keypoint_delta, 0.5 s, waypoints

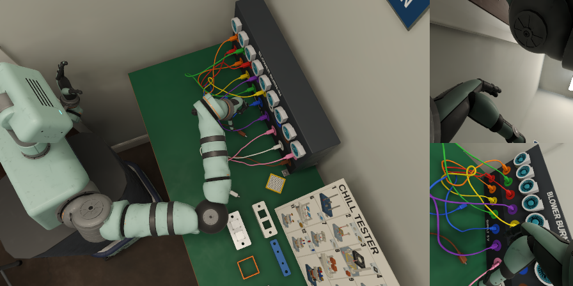R 83 943 404, 32 93 -21, 55 0 84, 60, tips 13 -10 103, 13 88 104, 5 37 62. L -476 893 518, 72 -69 -10, 43 54 -72, 81, tips 13 10 103, 18 -89 104, 3 -90 105. Base. Camera 1875, 0 95 31, 100 0 0

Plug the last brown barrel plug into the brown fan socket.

R517572490537467478516468411t500523487i500475488m500500500 L500500500500500500500500500t500500500i500500500m500500500 B500500500
